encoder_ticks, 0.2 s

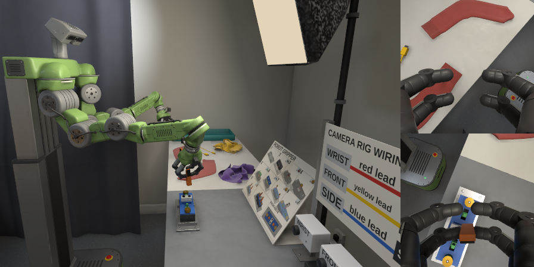R joints 22 43 49 8 90 -154 29, 600 -305 168, -11 45 -88, 93 36 6, 9, tips 18 -12 131, 18 13 131, -18 14 131, -18 -14 131. L joints 36 -7 91 29 88 -136 68, 536 350 191, 37 -44 -82, -77 -64 0, 34, tips 18 25 131, 18 -25 130, -18 -25 130, -18 25 130. Torso joints 690. Base. Camera 529 -1336 604, 12 96 -25, 99 -12 2
2299,2535,2607,2139,3067,300,2373,9,18,-12,131,18,13,131,-18,14,131,-18,-14,131,2460,1974,3081,2382,3052,498,2823,34,18,25,131,18,-25,130,-18,-25,130,-18,25,130,690,0,0,2048

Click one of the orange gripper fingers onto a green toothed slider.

2329,2491,2642,2146,3107,333,2481,9,18,-12,131,18,13,131,-18,-12,112,-18,13,111,2460,1975,3082,2383,3054,495,2826,34,18,24,130,18,-24,131,-18,-25,131,-18,26,130,689,0,0,2048
